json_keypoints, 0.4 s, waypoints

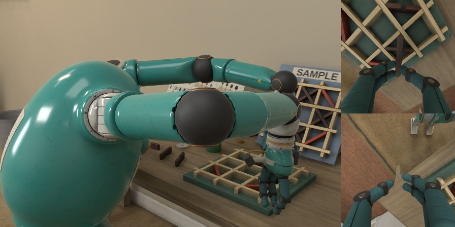R 431 -348 876, -1 -1 -100, 1 100 -1, 18, tips 0 -18 145, 12 17 147, -12 17 147. L 544 -131 887, 0 0 -100, 99 -13 0, 6, tips 0 12 144, 12 -11 146, -12 -12 146. Base. Camera 52 -1049 1320, 17 94 -28, 98 -18 0
{"right": {"points": [432.1, -347.4, 996.1, 430.5, -367.0, 876.3, 430.8, -329.3, 876.0], "thumb": [0.0, -17.7, 145.0], "index": [11.5, 17.4, 146.9], "middle": [-11.5, 16.9, 147.0]}, "left": {"points": [543.6, -131.8, 1006.9, 556.5, -132.9, 886.9, 531.0, -129.6, 886.9], "thumb": [0.0, 11.6, 144.3], "index": [11.5, -11.0, 146.3], "middle": [-11.5, -11.5, 145.8]}, "base": [0.0, 0.0, 0.000]}

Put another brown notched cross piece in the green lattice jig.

{"right": {"points": [434.2, -344.6, 996.1, 432.3, -364.4, 876.3, 432.6, -326.9, 875.9], "thumb": [0.0, -17.6, 145.0], "index": [11.5, 17.0, 146.5], "middle": [-11.5, 16.8, 147.0]}, "left": {"points": [546.1, -128.6, 1006.1, 555.8, -129.6, 886.1, 536.0, -127.0, 886.1], "thumb": [0.0, -10.4, 132.3], "index": [11.5, 8.5, 136.6], "middle": [-11.5, 6.8, 136.9]}, "base": [1.6, 1.8, 0.000]}
